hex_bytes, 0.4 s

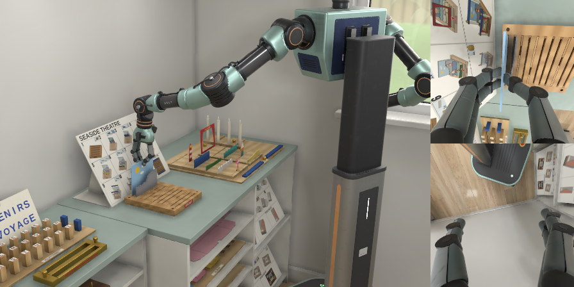R 657 812 2202, 0 100 0, -80 0 60, 126, tips 0 -75 146, 12 74 147, -12 74 147. L -283 739 1947, -9 99 4, 87 10 -49, 0, tips 0 8 145, 12 -6 146, -12 -6 146. Base. Camera 882, 0 32 95, 100 0 0

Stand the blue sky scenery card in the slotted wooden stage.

8008008008008008000008008008008008008008008008007D08018428068417F8FFF800800800800800800800800800800800800
